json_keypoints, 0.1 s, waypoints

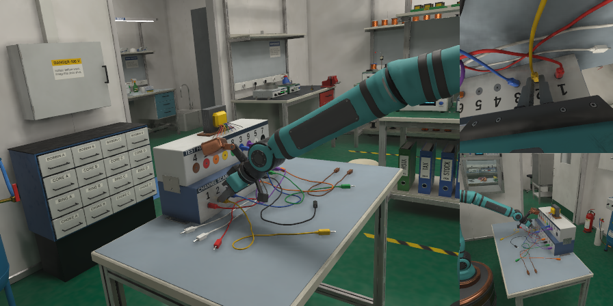R 725 79 59, 73 9 -68, -12 99 0, 12. Camera -41 804 481, 68 -68 -26, -72 -69 -9
{"arm": {"points": [637.4, 68.7, 140.6, 726.5, 63.5, 59.0, 722.7, 94.9, 58.9]}}

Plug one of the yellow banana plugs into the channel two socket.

{"arm": {"points": [647.7, 69.8, 139.3, 737.3, 70.3, 58.8, 734.9, 90.1, 58.7]}}
